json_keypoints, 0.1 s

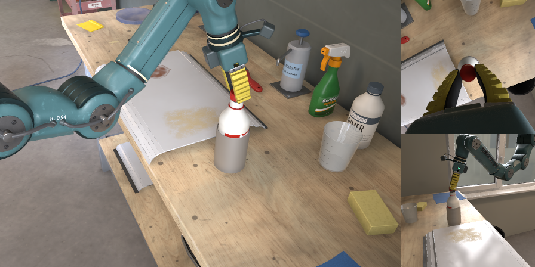R 525 82 213, 32 -5 -95, -18 -98 -1, 29. Camera 111 -490 645, 39 68 -62, 89 -46 4
{"arm": {"points": [486.5, 87.7, 326.6, 529.0, 105.8, 213.2, 520.4, 57.8, 212.8]}}

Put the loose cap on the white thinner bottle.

{"arm": {"points": [482.0, 93.6, 324.3, 521.9, 101.5, 210.6, 517.7, 74.7, 210.5]}}
